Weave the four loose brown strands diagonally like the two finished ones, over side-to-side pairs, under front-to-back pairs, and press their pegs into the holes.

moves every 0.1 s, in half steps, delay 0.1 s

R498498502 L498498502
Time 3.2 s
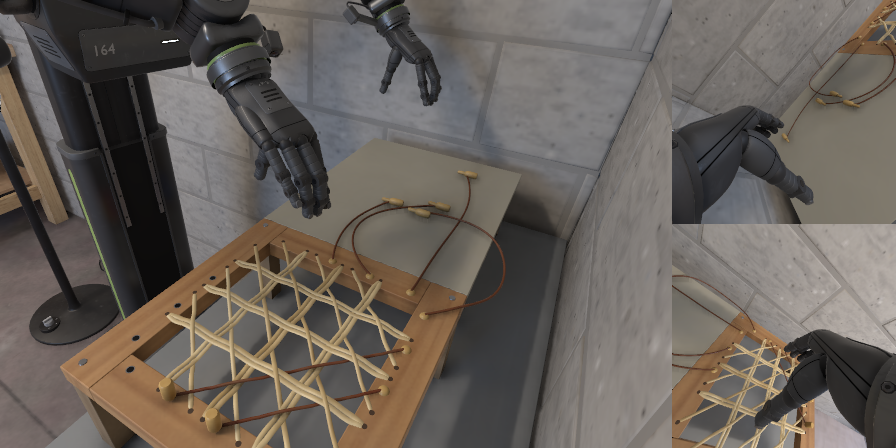C534 R488556351500600500576500435080t513490603i518589604m503590605r489590602l476588586e402488340 L533556444500600500424500565081t513510603i518411604m503410605r489410602l476412586e470462436

Lm500501500
Li498500500m500516499r500509501l500502501
Li497500500m500537488r500536496l502520506
L498500500i496500500m501547468r502554473l505545497
Li497500500m502535463r502544457l506551473
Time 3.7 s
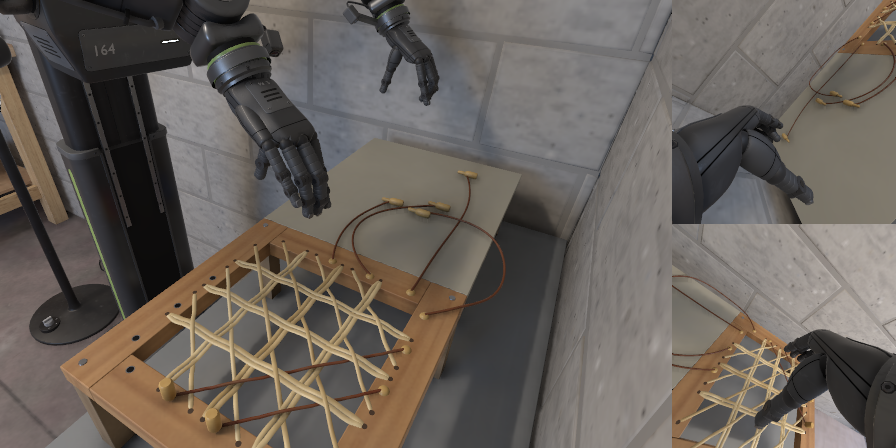C534 R488556351500600500576500435080t513490603i518589604m503590605r489590602l476588586e402488340 L533556444500600500424500565073t513510603i515411604m503438599r489434602l478425591e470461436

Lr502520462l504533460
hold
Lm500501494l500500488
Lr500500498l500499497
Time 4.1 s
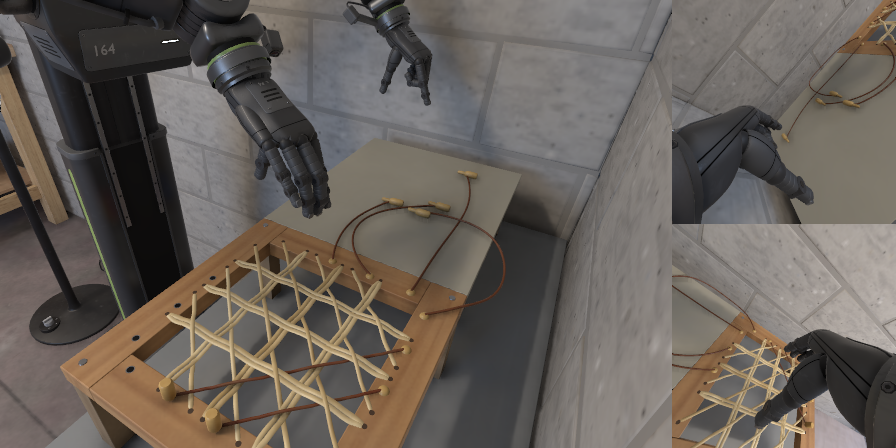C534 R488556351500600500576500435080t513490603i518589604m503590605r489590602l476588586e402488340 L533556444500600500424500565060t513511603i513411604m505464566r491467559l482468553e470462436

Rm500499500 Lm500500497r500500498l500499498
Ri498500500m500484499r500491501l500498501 Ll500500498
Ri496500500m500463488r500464495l502480506 Lr500500498
Ri496500500m501453468r502446473l505455497
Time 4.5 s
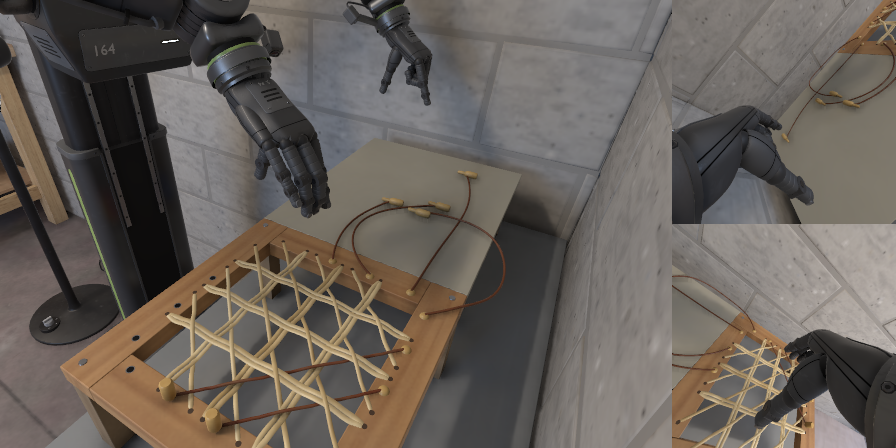C534 R488556351500600500576500435080t513490603i517589604m503580605r489584603l476586587e402488340 L533556444500600500424500565060t513511603i513411604m505464563r491467557l482467551e470462436

Ri497500500m502465463r502457456l506449473
Rl503468461 Lr500499499
Rl502490471
Rm500499494l500500486
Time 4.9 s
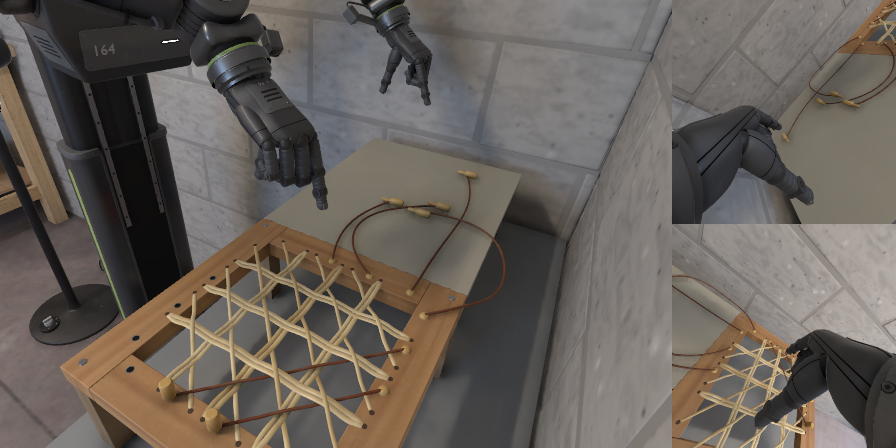C534 R488556351500600500576500435060t513490603i513589604m505537568r491533561l482532559e402488340 L533556444500600500424500565060t513511603i513411604m505464563r492466555l482468550e470462436

Rr500500496l501500495
Rm500500497r500500498l500500498 Le506492511
Rr500500498l500500499 Le511480528
Rr500500499l500500499 Le516472542
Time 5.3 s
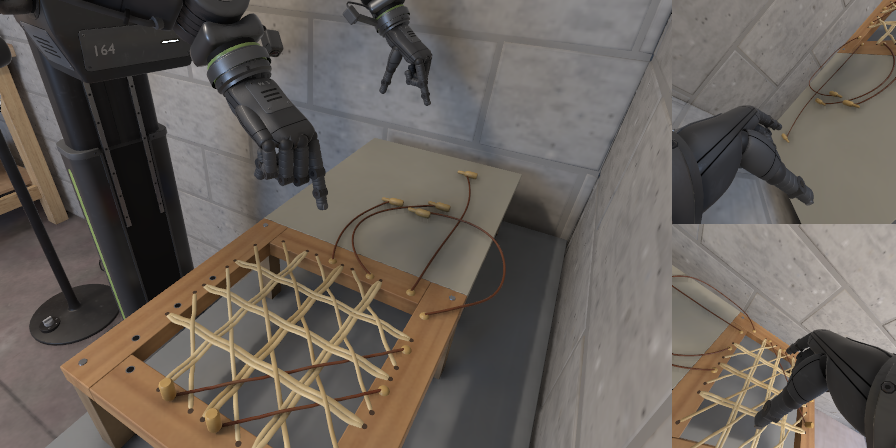C534 R488556351500600500576500435060t513489603i513589604m505536563r491533557l482533551e402488340 L533556444500600500424500565060t513511603i513411604m505464563r492466555l482468550e470461437

hold
hold
Rr500501499
hold
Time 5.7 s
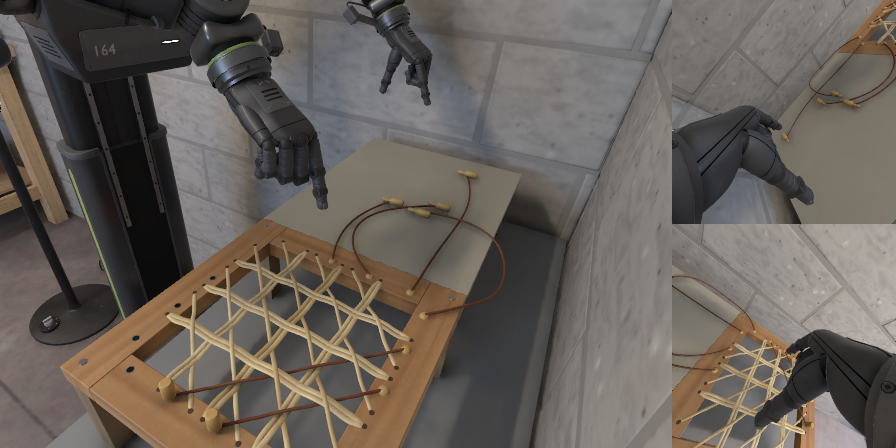C534 R488556351500600500576500435060t513489603i513589604m505536563r491533556l482533550e402488340 L533556444500600500424500565060t513511603i513411604m505464563r492466555l482468550e471458442

R498500500
hold
hold
B501498501
B504490506
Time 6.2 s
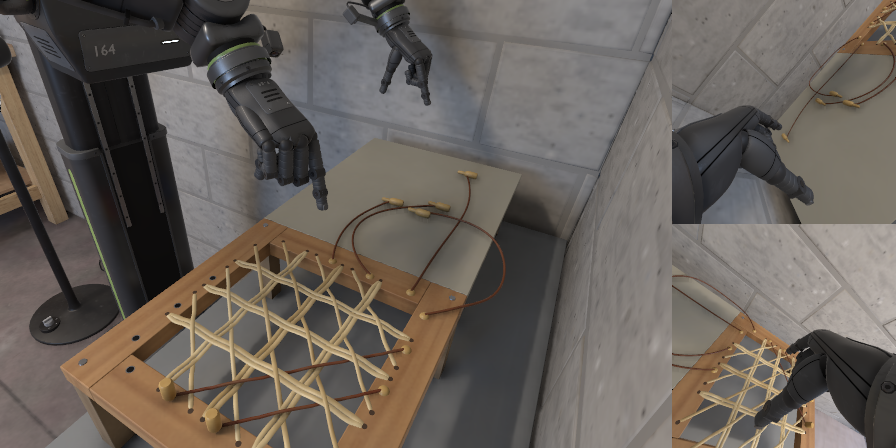C534 R488556351500600500576500435060t513489603i513589604m505536563r491534556l482533550e402488340 L533556444500600500424500565060t513511603i513411604m505464563r492466555l482468550e471457442

B508477513
B513464521
B518453526
B521446530
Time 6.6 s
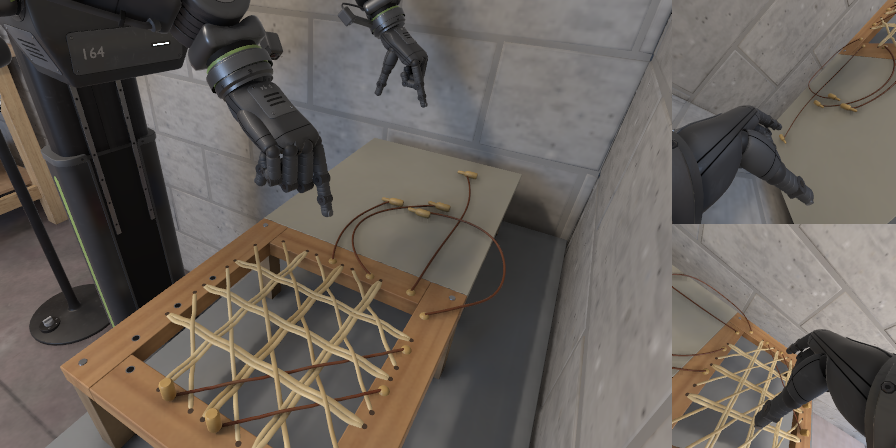C534 R489556345500600499579500439060t513489603i513589604m505536563r491534556l482533550e402488332 L530556440500600500421500561060t513511603i513411604m505464563r492466555l482468550e469458436

B522442532
B522443533
B521447531
B518455526
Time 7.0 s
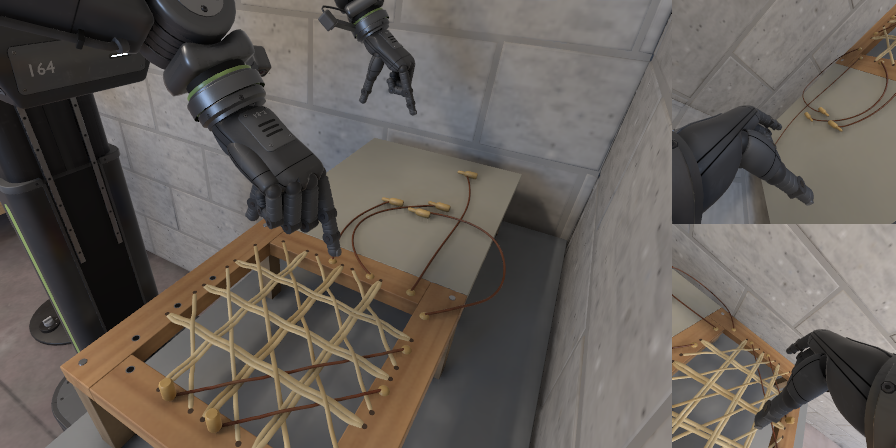C534 R490556329500600500584500446060t513489603i513589604m505536563r491534556l482533550e406488309 L523556427500600500416500554060t513511603i513411604m505464563r492466555l482468550e463458419

B514464520
B509477513
B503490506
hold
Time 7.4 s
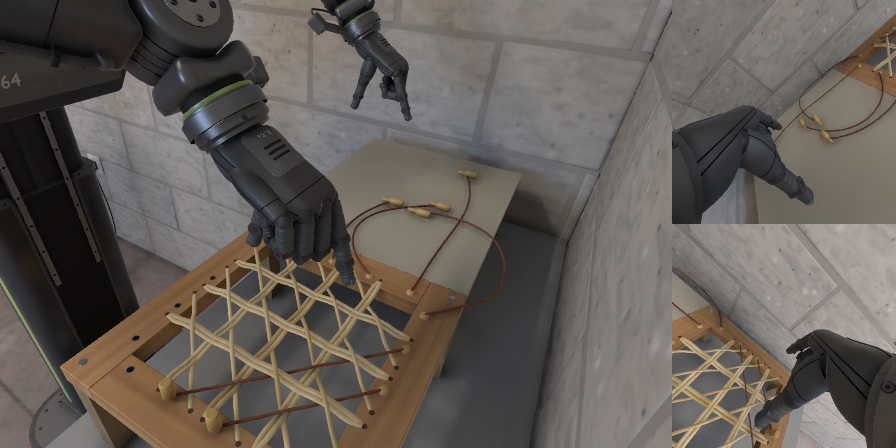C534 R493556320500600500587500451060t513489603i513589604m505536563r491534556l482533550e411488295 L520556420500600500413500549060t513511603i513411604m505464563r492466555l482468550e460457408

hold
hold
hold
hold
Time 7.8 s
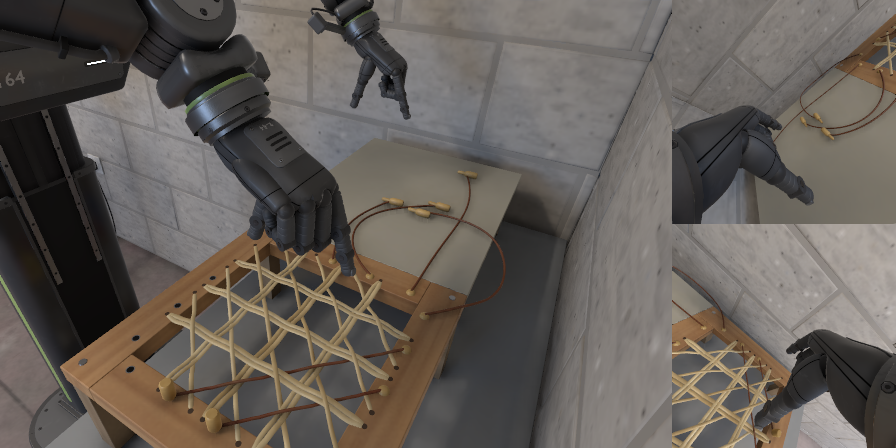C534 R493555322500600499587500451060t513489603i513589604m505536563r491534556l482533550e410488294 L519556422500600500413500549060t513511603i513411604m505464563r492466555l482468550e459457408

hold
hold
hold
hold
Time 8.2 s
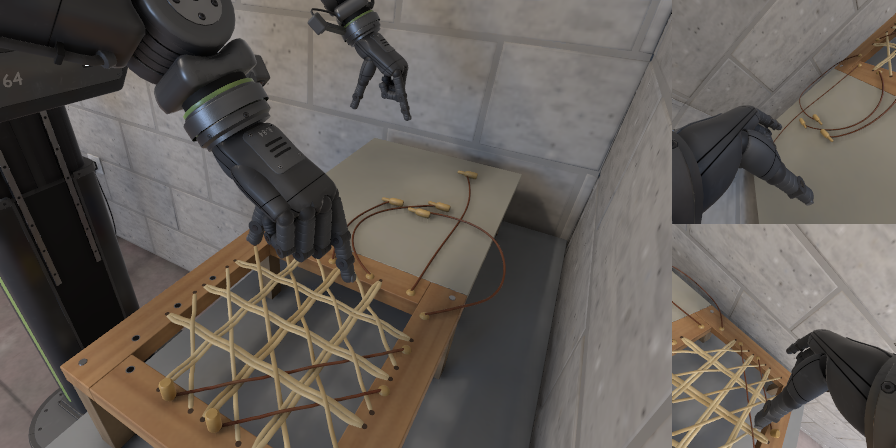C534 R493556321500600500587500451060t513489603i513589604m505536563r491534556l482533550e410488294 L520556421500600500413500549060t513511603i513411604m505464563r492466555l482468550e459457407

hold
hold
R493516540514496499500t500505501i500495501
R488532579528492497500t500511501i500490501
R486542610540490497500t500512501i500487501
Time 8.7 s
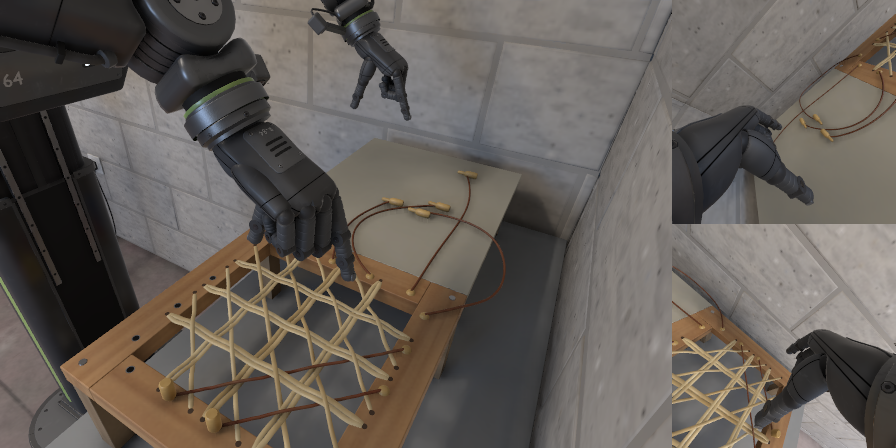C534 R493556323500600501587501451059t513491604i513587604m505536563r491534556l482533550e411489294 L520556421500600500413500549060t513511603i513411604m505464563r492466555l482468550e459457408

R485544619546490498500t500513500i500487500
R483540619549490499500t500512500i500487500
R481536617549490499500t500512500i500487500
R476530612551492499500t500512500i500488500
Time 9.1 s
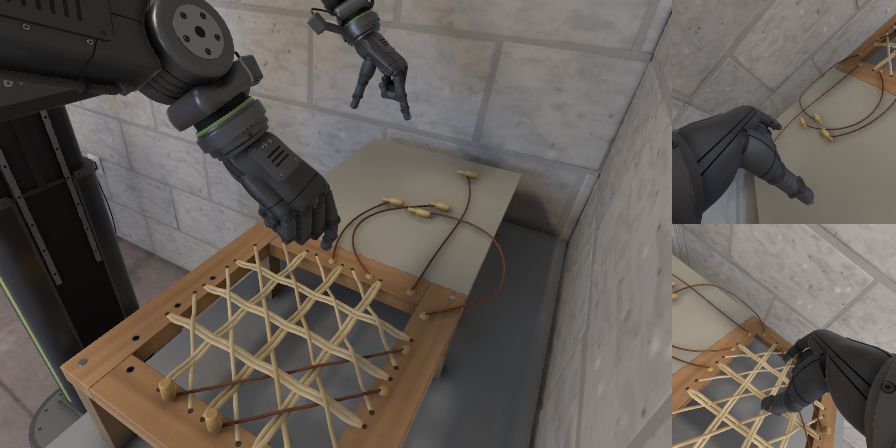C534 R491563342500597524590510458034t513506605i513571605m505536563r491534556l482533550e413496294 L520556422500600500413500549060t513511603i513411604m505464563r492466555l482468550e459457408

R473524609551494501500t500510500i500488500
R472518605551496503500t500508500i500493500e511548502
R472512601549498503500t500509500i500495500
R469506597549498503500t500504499i500494499
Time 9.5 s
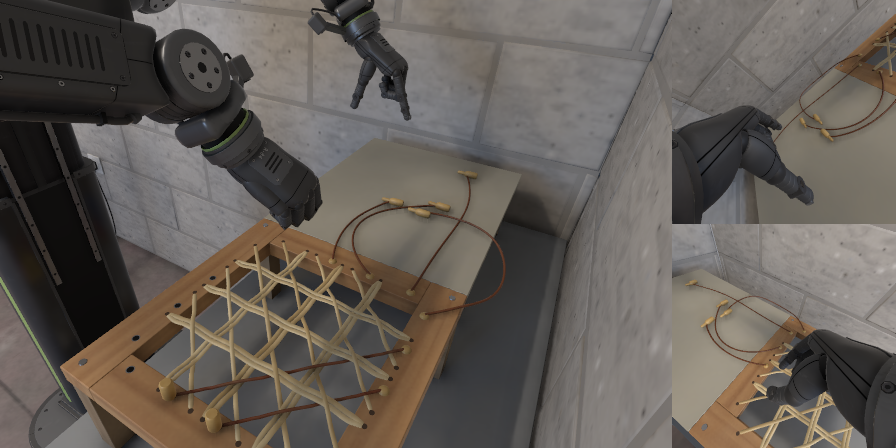C534 R487568361499587550591521466015t513519605i513557605m505536563r491534556l482533550e415504294 L520556422500600500413500549060t513511603i513411604m505464563r492466555l482468550e459457408

R468502591550498505500t502521493i504477491m500500498r500500498l500500499
R467498585550500507500t500502500i500499500m500501500r501500500l501500500
R468494579550502507500t501514496i499489496m500500499r500500499l500500499
R467490575550502507500t499493503i494511504m500500501r500500501l500500501
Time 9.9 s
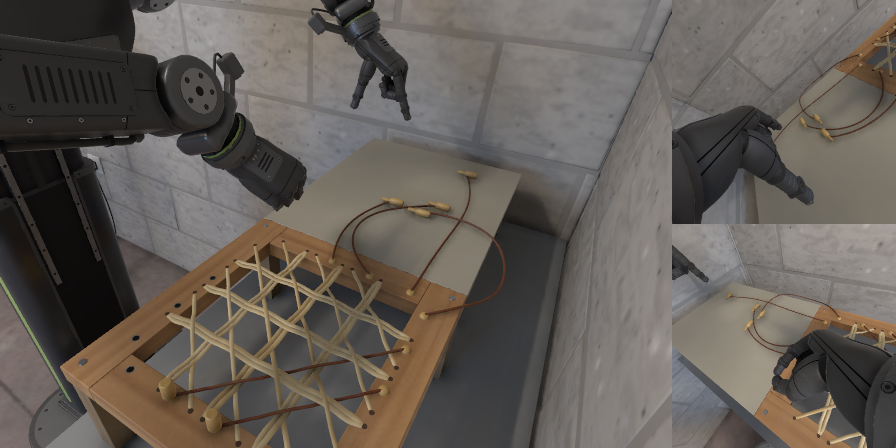C534 R482568377496569572591532474000t514532602i519542602m505537562r492534555l482533549e416512294 L520556422500600500413500549060t513511603i513411604m505464563r492466555l482468550e460457407

R466486571550502507500
R467482565548504507500
R468480559548504509500
R469478552548504509500
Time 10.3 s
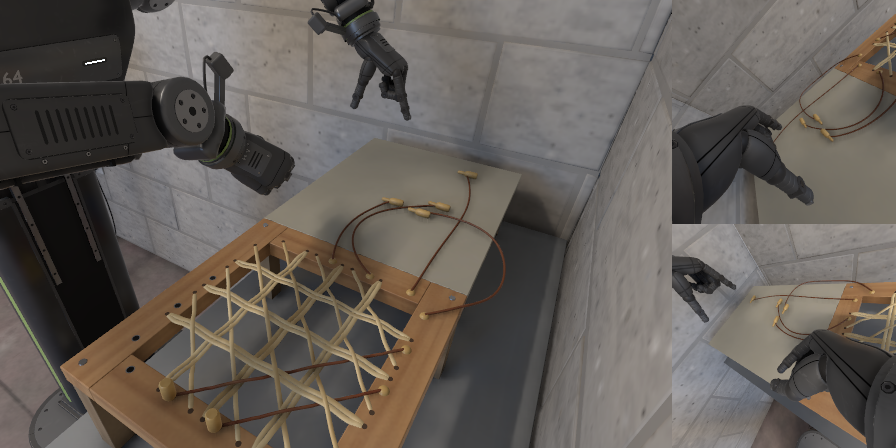C534 R477565389495547588589542483005t513527605i513552605m505537563r492534556l482533550e415522295 L520556422500600500413500549060t513511603i513411604m505464563r492466555l482468550e460457407

R470478548549506511500
R471476542547506512500
R472474538547506514500
R476474533547508514500
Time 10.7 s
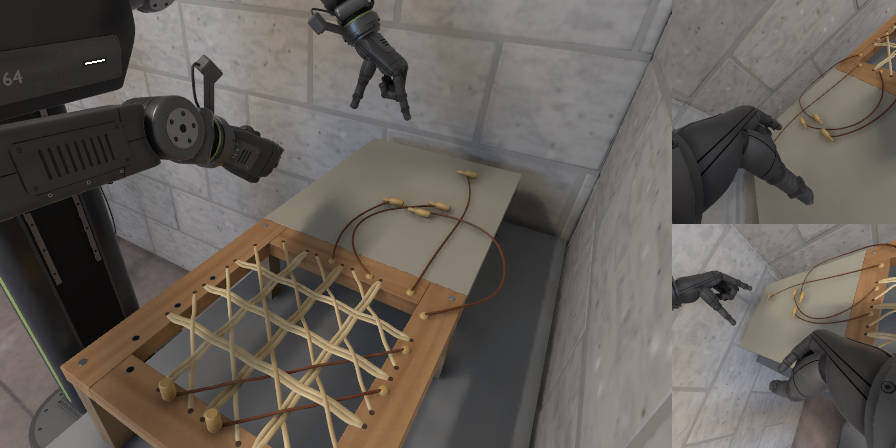C534 R473561398496521598586551493006t513526605i513553606m505537563r492534556l482533550e412533295 L520556422500600500413500549060t513511603i513411604m505464563r492466555l482468550e460457407

R477474529547508514500
R476474523547508514500
R477472518545510514500
R478474512545510514500
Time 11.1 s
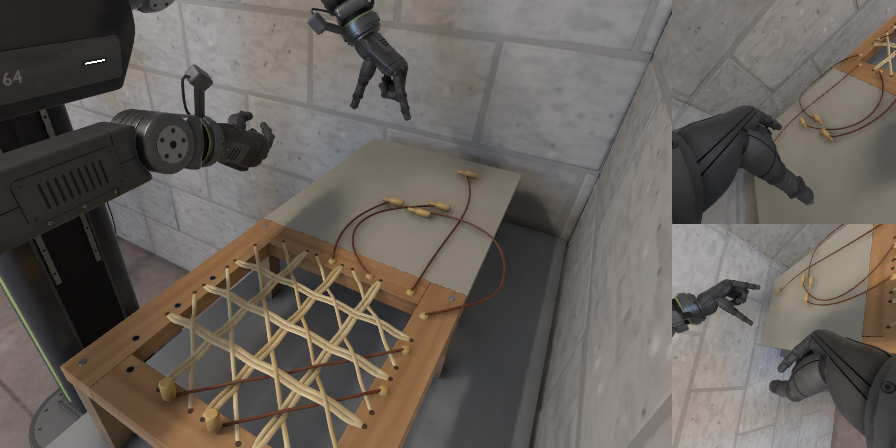C534 R469556403499494600581558504006t513526605i513553606m505537563r492534556l482533550e407544297 L520556422500600500413500549060t513511603i513411604m505464563r492466555l482468550e460457407

R479476508545510514500
R480476504546510516500
R482478499546512516500
R483482495546512516500
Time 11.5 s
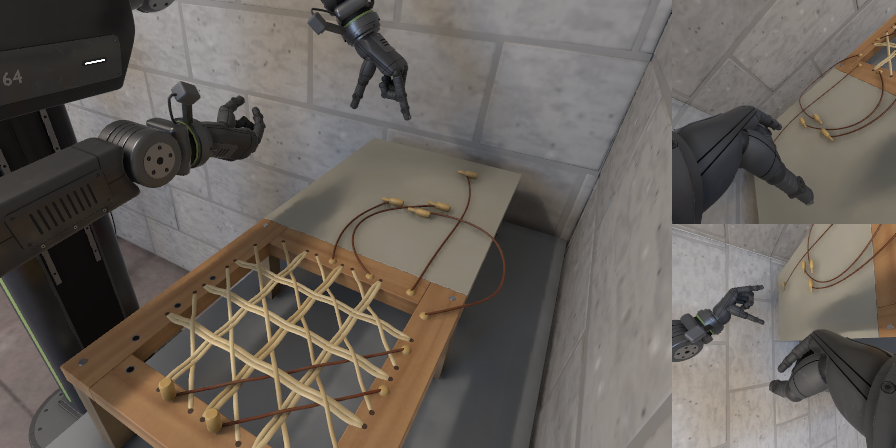C534 R466551404506469595577562515006t513526605i513553606m505537563r492534556l482533550e399555301 L520556422500600500413500549060t513511603i513411604m505464563r492466555l482468550e460457407

R482484491546512516500
R483486487544512516500
R483488483544512518500
R484492479544514518500
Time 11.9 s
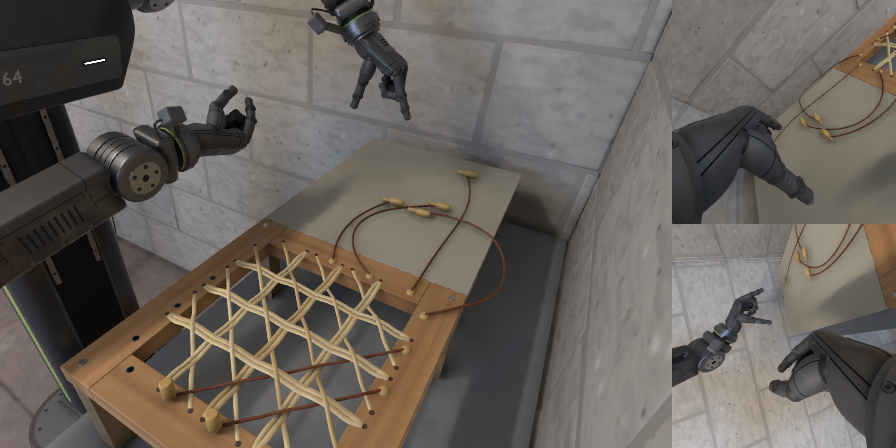C534 R464547403516447583572564526006t513526605i513553606m505537563r492534556l482533550e390565305 L520556422500600500413500549060t513511603i513411604m505464563r492466555l482468550e460457407

R484494477544514518500
R483498475544514518500
R483502473544514518500
R480506469542516519500
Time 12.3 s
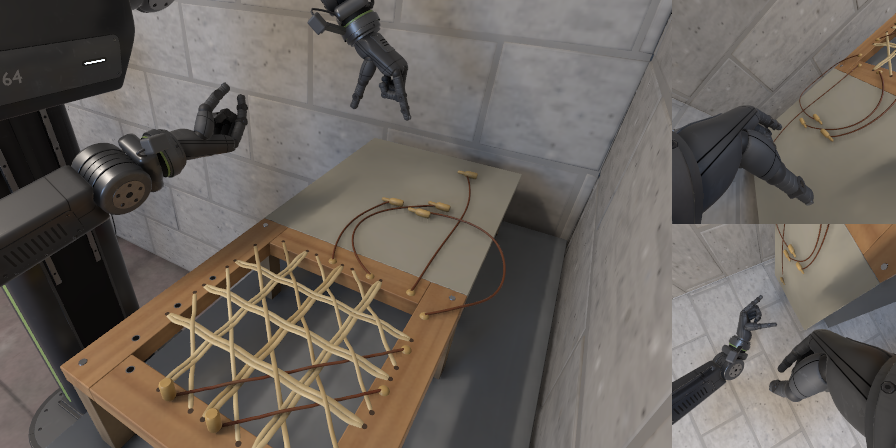C534 R462546398529431567567564537006t513526605i513553606m505537563r492534556l482533550e379573311 L519556422500600500413500549060t513511603i513411604m505464563r492466555l482468550e460457407

R480508467542516519500
R477512466542516519500e424530542
R477516464542518519500e426524542
R475520462542518519500e424518540
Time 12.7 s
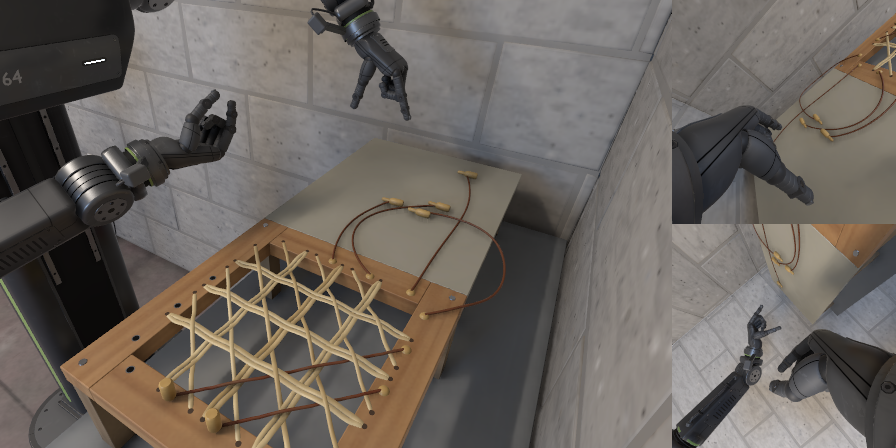C534 R460547392542421546564561546006t513526605i513553606m505537563r492534556l482533550e368577317 L519556422500600500413500549060t513511603i513411604m505464563r492466555l482468550e460457407

R473522462542518521500e425510536
R468526461540518521500
R466530461540520521500
R462534460540520521500
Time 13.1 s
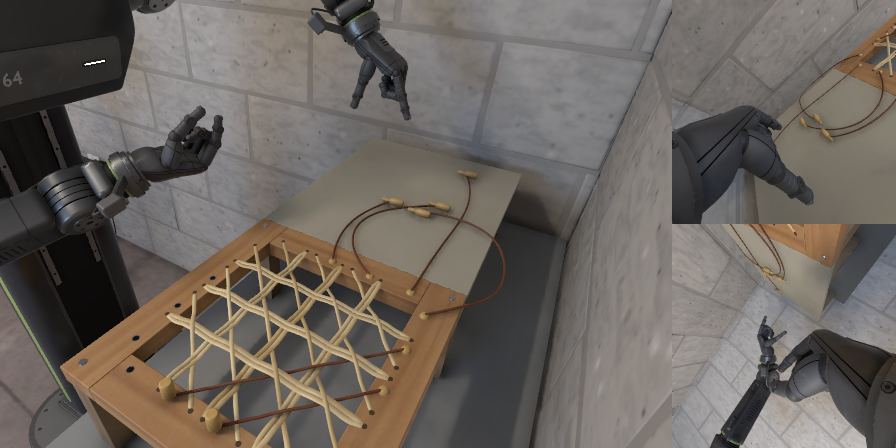C534 R456550385554419522562556554006t513526605i513553606m505537563r492534556l482533550e355580323 L519556422500600500413500549060t513511603i513411604m505464563r492466555l482468550e460458408

R458538461540520519500
R454540462538522519500
R450542460538522521500
R444544463538522521500
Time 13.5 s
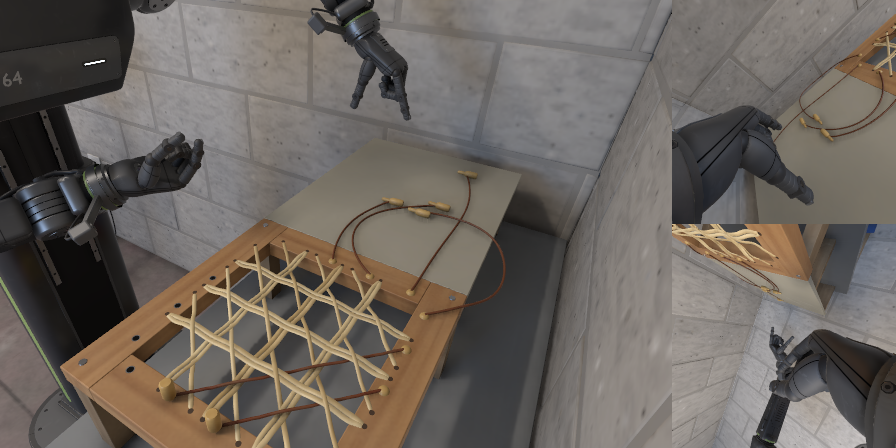C534 R450556377565424497562551559006t513526605i513553606m505537563r492534556l482533550e343578326 L519556422500600500413500549060t513511603i513411604m505464563r492466555l482468550e460458408

R441546464538524521500
R435548465537524522500
R435546467535524522500
R451534478525516516500
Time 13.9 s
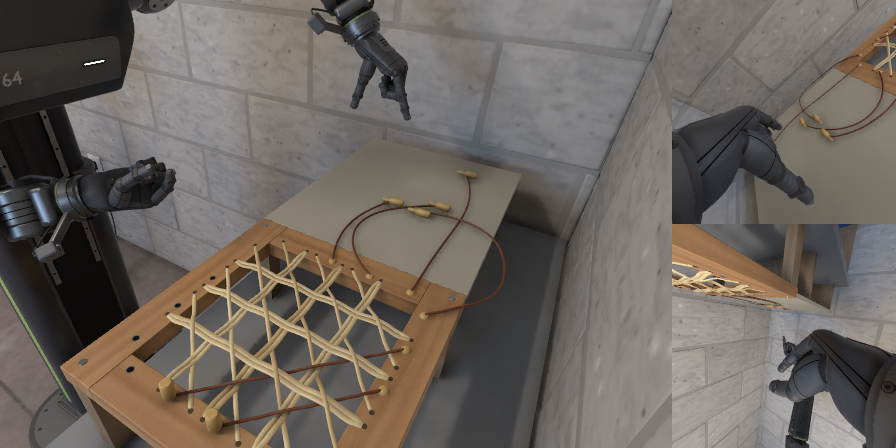C534 R441564370572436473564546562006t513526605i513553606m505537563r492534556l482533550e332574329 L519556422500600500413500549060t513511603i513411604m505464563r492466555l482468550e460458408

R472518489
hold
hold
hold
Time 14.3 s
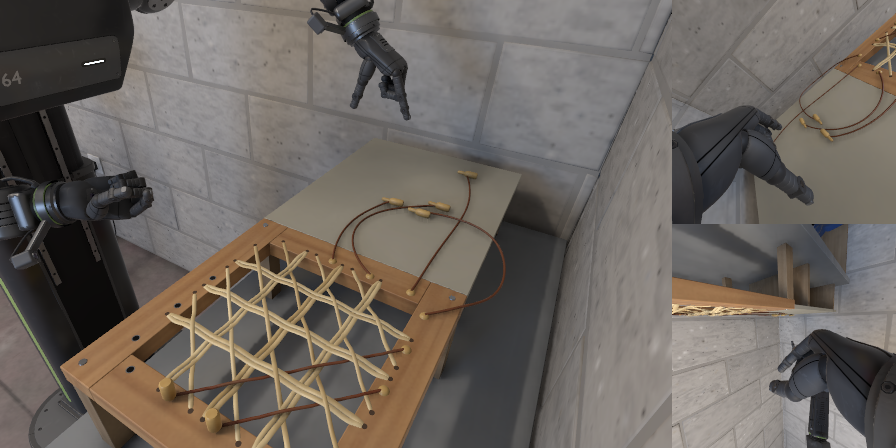C534 R435569367574445461565544562006t513526605i513553606m505537563r492534556l482533550e326571329 L519556422500600500413500549060t513511603i513411604m505464563r492466555l482468550e460458408

hold
hold
R498498502
R498498502
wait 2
R498502502e496504509 L498502502
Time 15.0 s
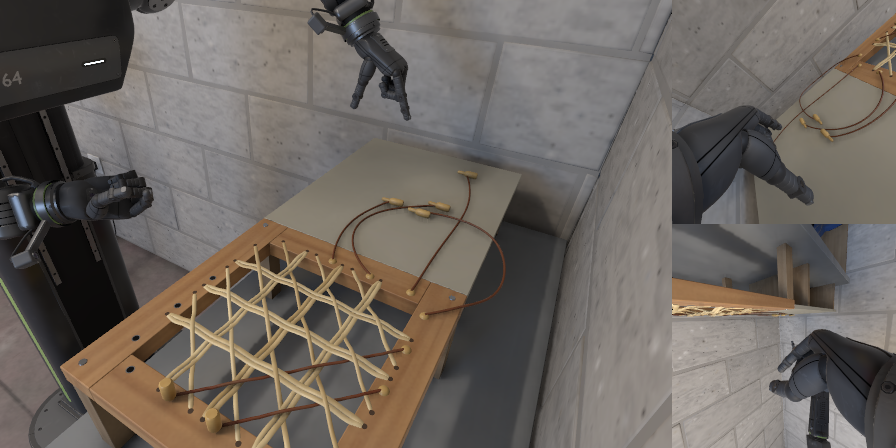C534 R435569367574445461565544562006t513526605i513553606m505537563r492534556l482533550e326571330 L519556422500600500413500549060t513511603i513411604m505464563r492466555l482468550e460458407

R498514502e496516509 L498514500e500516500
R498534502e497534507 L498532500e500534500
R498552500e500548500 L498552500e504552497
R498566500e504556497 L498566500e508562497
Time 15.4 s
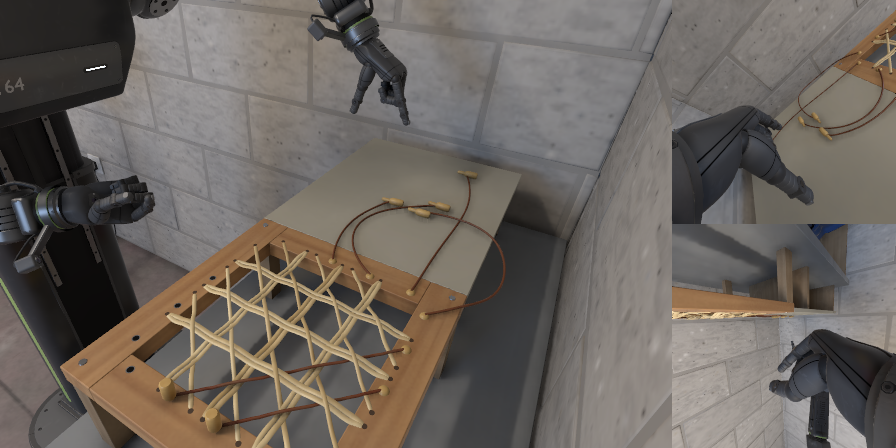C534 R435572367574445461565544562006t513526605i513553606m505537563r492534556l482533550e326573331 L519559422500600500413500549060t513511603i513411604m505464563r492466555l482468550e460460407

R498564500e504556497 L498564502e506562497
R498558500e502556498 L498558502e504558499
R498554500e500556500 L498554502e500556500
R498550502e498556502 L498550502e498554500
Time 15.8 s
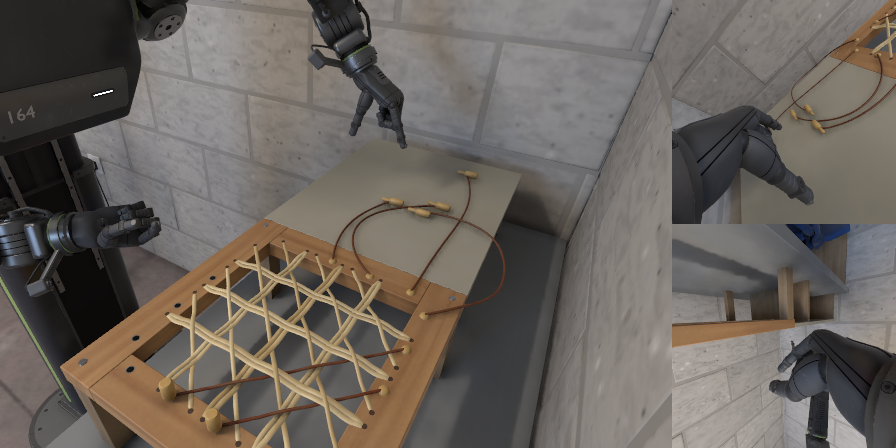C534 R435583367574445461565544562006t513526605i513553606m505537563r492534556l482533550e326582330 L520570422500600500413500549060t513511603i513411604m505464563r492466555l482468550e461470407

R498542502e497554505 L498540500e492546503
Re497538505 L498524500e492530503
R498510500
hold
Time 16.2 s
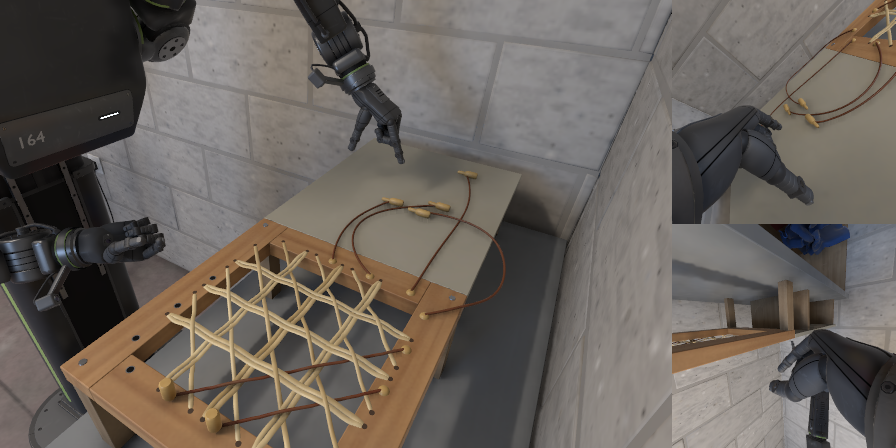C534 R435589367574445461565544562006t513526605i513553606m505537563r492534556l482533550e326590331 L519576422500600500413500549060t513511603i513411604m505464563r492466555l482468550e460478407

hold
hold
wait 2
L500502502502502502500
L503504504504506501500
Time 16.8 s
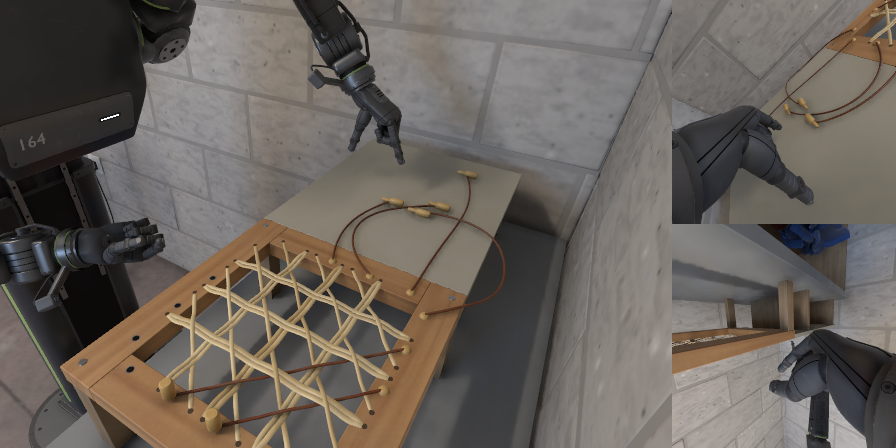C534 R435589367574445461565544562006t513526605i513553606m505537563r492534556l482533550e326591331 L519576422500600500413500549060t513511603i513411604m505464563r492466555l482468550e460478407

L507508507509510502500
L510510508513516504500e513516492
L512514512518520507500e516522489
L513518514520524509500e518526487
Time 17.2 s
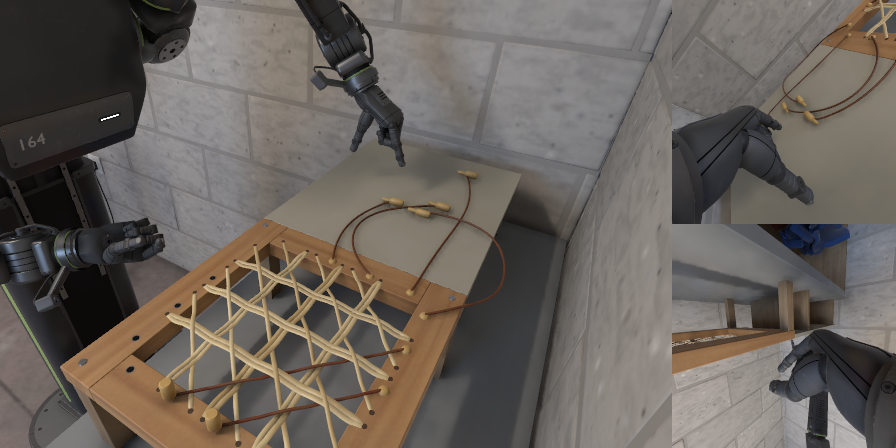C534 R435589367574445461565544562006t513526605i513553606m505537563r492534556l482533550e326591331 L520577422498600504415497553060t513511603i513411604m505464563r492466555l482468550e461479407

L516520519524526510500e522530486
L519522525528530511500
L522524531535534512500
L525524536539538513500
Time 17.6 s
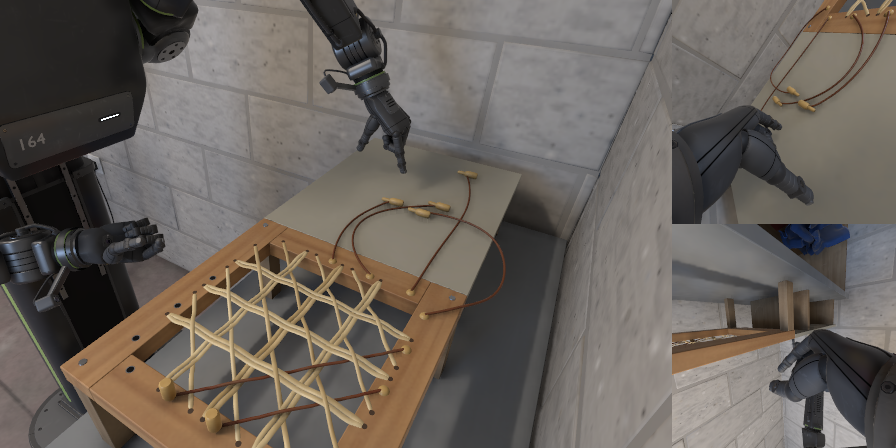C534 R435589367574445461565544562006t513526605i513553606m505537563r492534556l482533550e326591331 L523580425495598517424485564060t513511603i513411604m505464563r492466555l482468550e464484405

L528524544546542516500
L532522551552546517500e529556482
L537518558559548520500e529560482
L544514563564550519500e530564484
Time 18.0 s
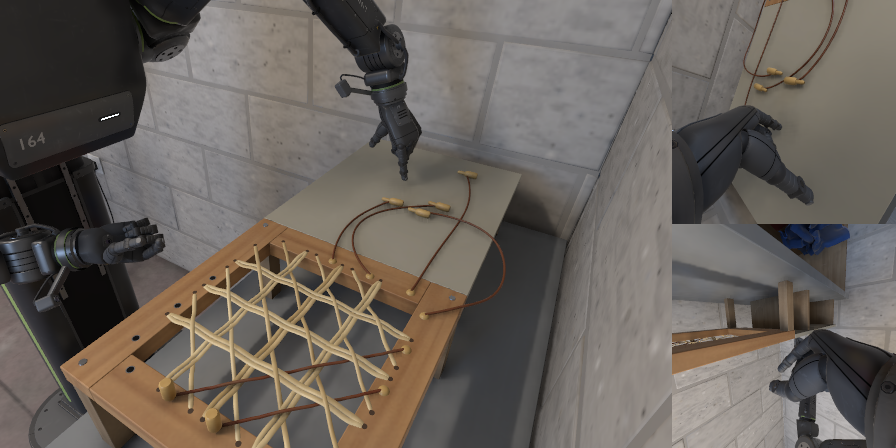C534 R435589367574445461565544562006t513526605i513553606m505537563r492534556l482533550e326591331 L528584433493590542443462573060t513511603i513411604m505464563r492466555l482468550e469492402

L551506568571552520500e527572481
L560508574579554522500e529582482
L575506578588556525500i501503501e529596480
L591498573598560523500e527604481
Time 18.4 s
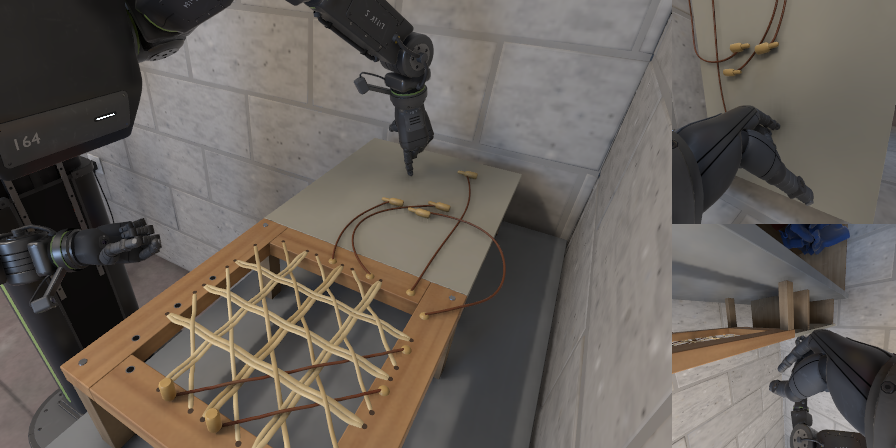C534 R434589366573444461566543562006t513526605i513553606m505537563r492534556l482533550e326591331 L535582442503569572469432567061t513511603i511411603m505464563r492466555l482468550e473501400

L602484559603564520500i503496499e523612480
L610462537609570517500i503491497e515612481
L621440516614580512500i502490497e509608484
L629424507620598511500i500495498e504596487
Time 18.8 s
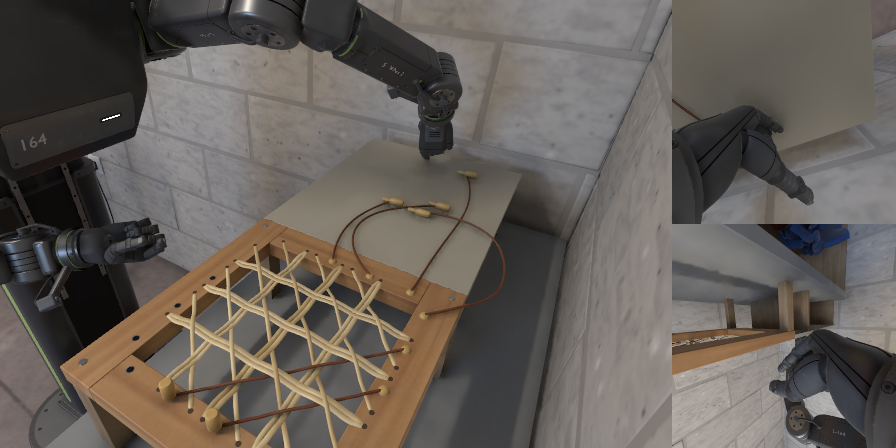C534 R435589367574445461565544562006t513526605i513553606m505537563r492534556l482533550e326591331 L552579454527525593497404526058t513511603i513415605m505464563r492466555l482468550e478517398

L633424502619616519500i499497499e498582488
L619442494614626536500e496568491
L593474485606626556500
L558512475599624573500
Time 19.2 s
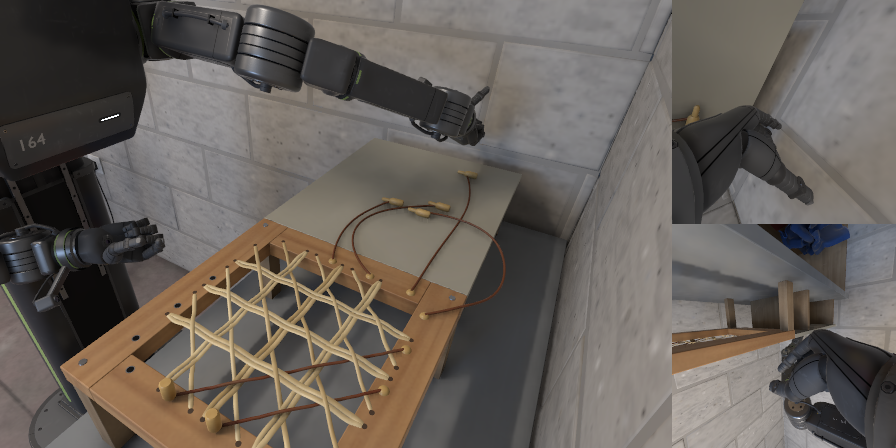C534 R435589367574445461565544562006t513526605i513553606m505537563r492534556l482533550e325591331 L575566454576475561502408461061t513511603i513410604m505464563r492466555l482468550e478530397

L524546475597618588500e493554495
L496554487606612592500e490576500
L488524492621600573500e487604508
L495480472632596541500e481624518
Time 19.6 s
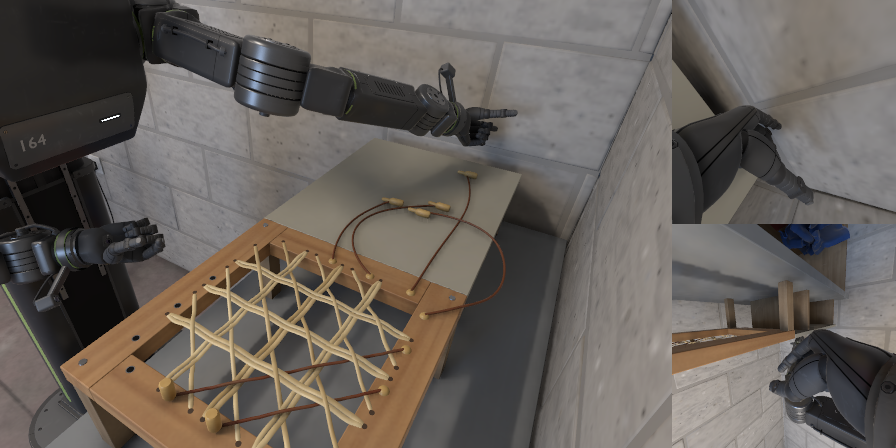C534 R435589367574445461565544562006t513526605i513553606m505537563r492534556l482533550e325591331 L584570448599503489492444417061t513511603i513410604m505464563r492466555l482468550e477539396

L503446426636600510500e472634525
L505420373640608488500e469628532
L506378334643608472500e483598540
R498500500 L506314324644600455500e513550550
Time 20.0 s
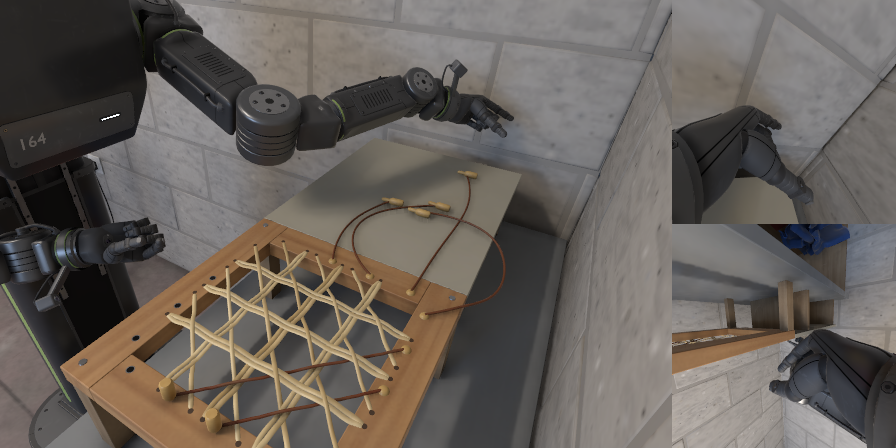C534 R435589367574445461565544562006t513526605i513553606m505537563r492534556l482533550e326591331 L584566438579543456448509415061t513511603i513410604m505464563r492466555l482468550e473558399

L503260331646588443500e543502559
L489246341651576436500
L471268353655566435500
L458314361659556438500
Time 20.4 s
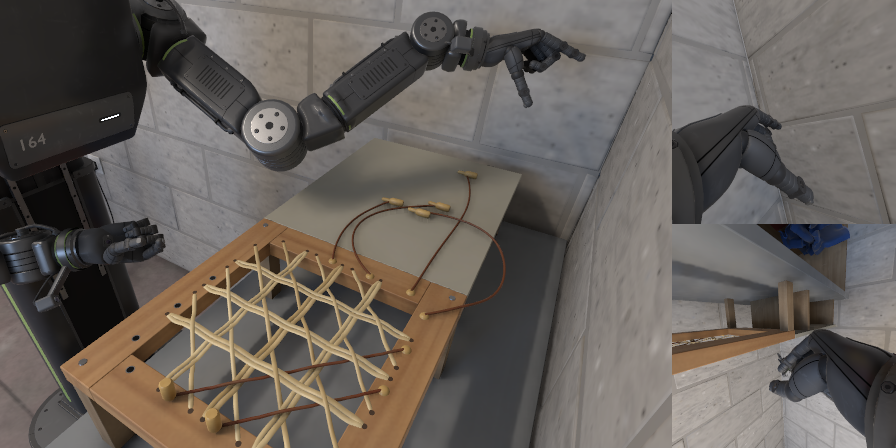C534 R435589367574445461565544562006t513526605i513553606m505537563r492534556l482533550e326591331 L584534411570561462431571486061t513511603i513410604m505464563r492466555l482468550e478562407

L453366375662550442500e558442575
L454418393665544447500e553442578
L462468415664538454500e547446579
L475510444664534462500e540446576
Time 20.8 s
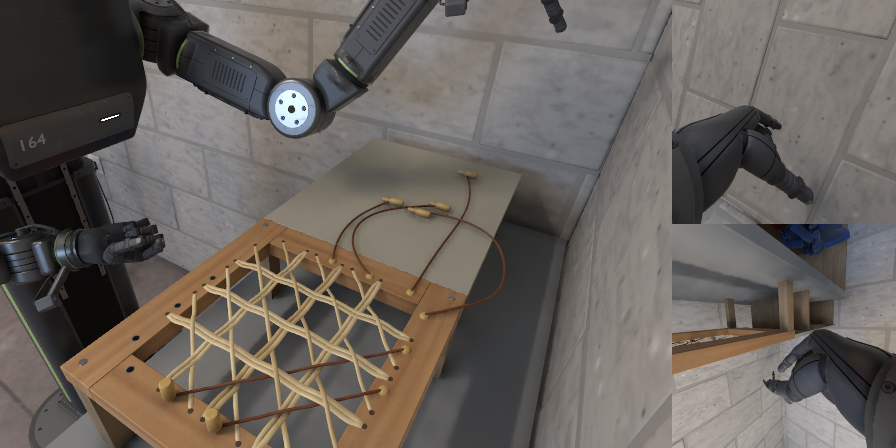C534 R435589367574445461565544562006t513526605i513553606m505537563r492534556l482533550e326591331 L578509390583556497462560570061t513511603i513410604m505464563r492466555l482468550e487553418

L488542470659530471500e534448577
L498560490649528481500e529446570
L499566492628526491500e521448557
L490564477598524502500e515442540
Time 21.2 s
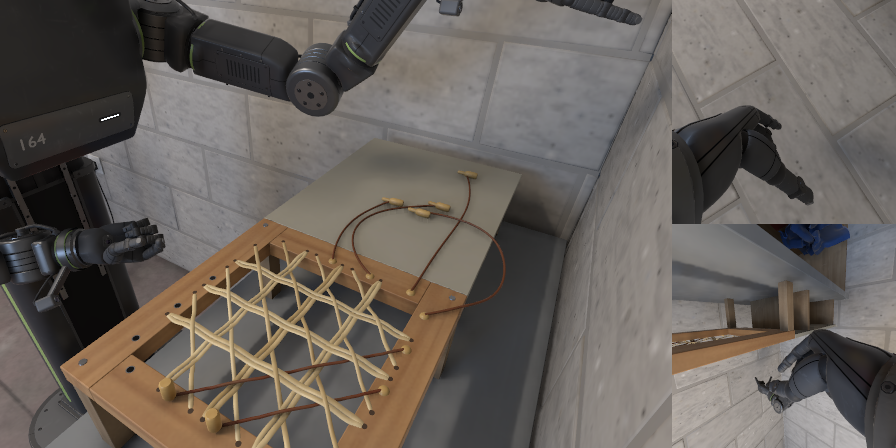C534 R435589367574445461565544562006t513526605i513553606m505537563r492534556l482533550e326591331 L575513383593528522482482597061t513511603i513410604m505464563r492466555l482468550e493545430

L481560461567520512500e510440523
L476558458546514518500e508438511
L478556467537508522500e505438505
Re498500500 L483556487530500521500e503440506
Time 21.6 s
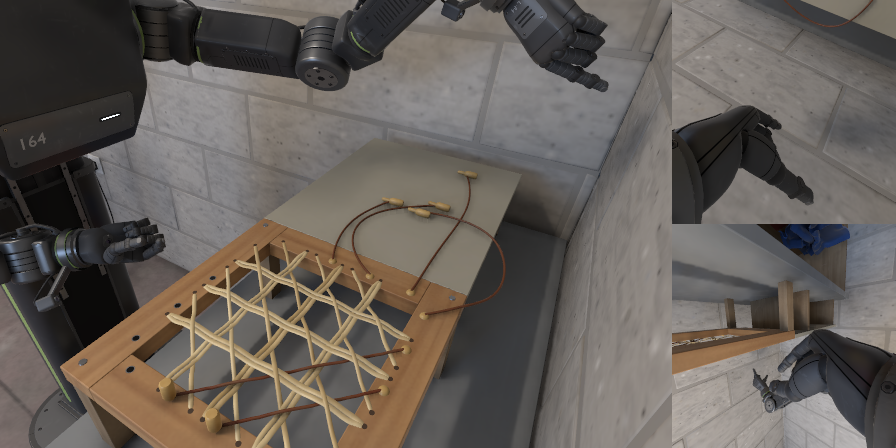C534 R435589367574445461565544562006t513526605i513553606m505537563r492534556l482533550e326591331 L574523378595520523494439579061t513511603i513410604m505464563r492466555l482468550e495536435

L491554508528494521500e499444506
L497552527526490520500e499450508
L502546542524486518500e499452508
L505542550521484516500e498460509
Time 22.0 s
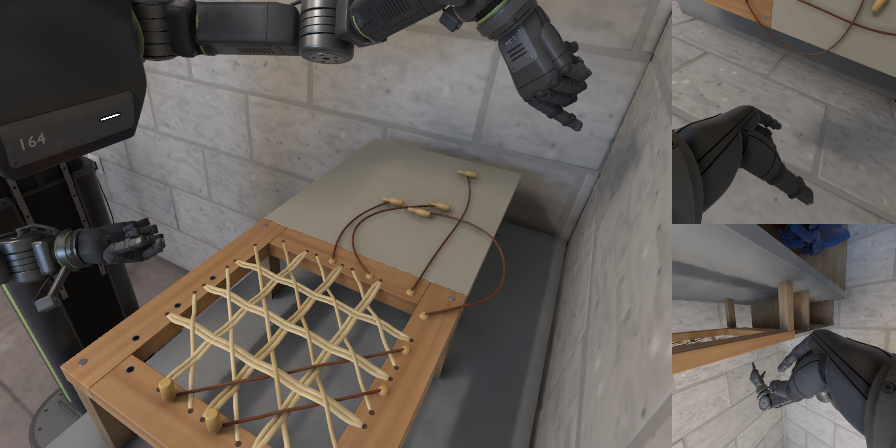C534 R435589367574445461565544562006t513526605i513553606m505537563r492534556l482533550e326591331 L572533377592527528501426567061t513511603i513410604m505464563r492466555l482468550e495527436

L507534558517480515500e498462509
L507528562515480514500e499466506
L508522566514480512500e498468511
L508518564512480510500e496472511
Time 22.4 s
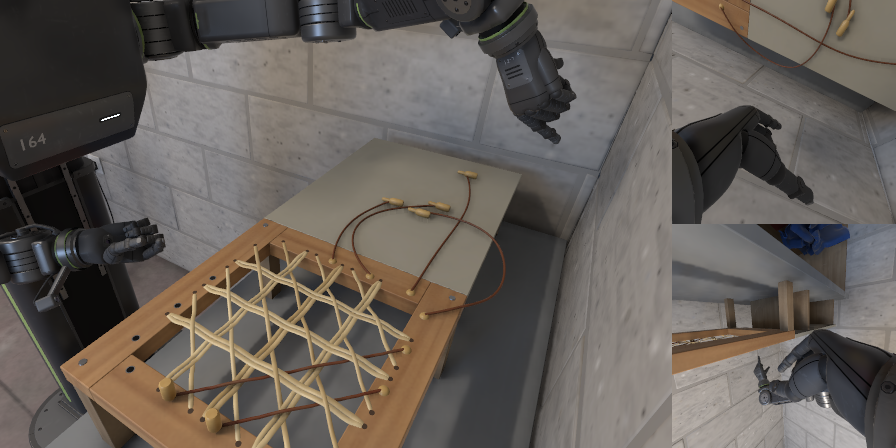C534 R435589367574445461565544562006t513526605i513553606m505537563r492534556l482533550e325591331 L573540386586530541501419558061t513511603i513410604m505464563r492466555l482468550e495521439

L507512562510480508500e497474507
L506510556507482507500e499478504
L505506550507484507500e496480503
L504502544507486505500e496484503
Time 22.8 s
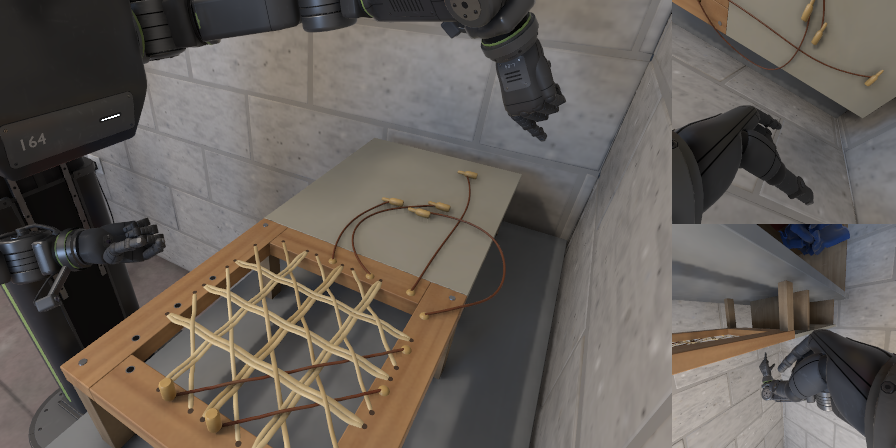C534 R435589367574445461565544562006t513526605i513553606m505537563r492534556l482533550e325591331 L574542396579532552499415553061t513511603i513410604m505464563r492466555l482468550e494516441

L503502536505488503500e498490502
L501500526502490502500e498494502
L499500518e500496502
hold
